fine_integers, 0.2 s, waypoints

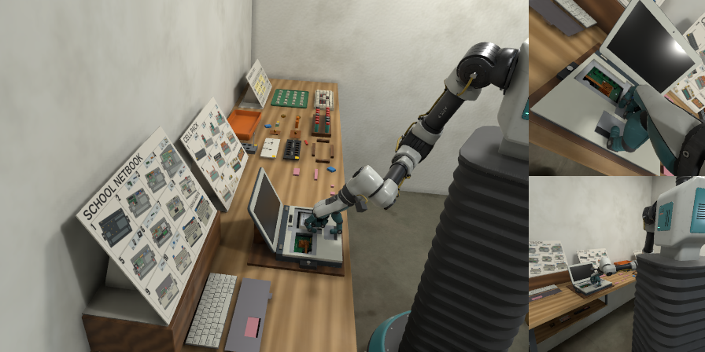R 323 -425 32, 0 1 -100, 50 -86 -1, 23, tips 14 21 105, 16 74 108, 6 44 74, -10 40 66, -22 39 60. Base. Camera 1245 13 810, -70 -51 -50, -61 80 3
32349,-42475,3188,-30247,-8140,-93,2336,1433,2056,10530,1649,7427,10762,635,4357,7414,-1022,4004,6573,-2175,3872,5969,0,0,0

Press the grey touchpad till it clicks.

32081,-42650,1589,-30324,-7921,17,2531,1615,1818,10679,1565,7431,10796,636,4339,7334,-1026,3995,6574,-2148,3869,5966,78,35,2
